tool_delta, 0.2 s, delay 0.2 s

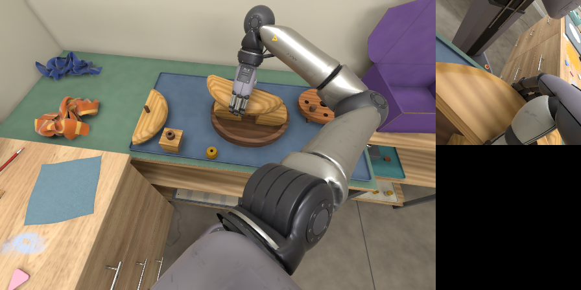R 78 438 389, 4 99 14, -36 15 -92, 80, tips 14 -15 101, 17 77 105, 4 78 105, -11 79 102. Base. Head -45 61. Camera 607, 0 87 49, 100 0 0

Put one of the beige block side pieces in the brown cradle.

R557524556504497467485t496510501i500483499m500489499r501493500 B500500500 E500500
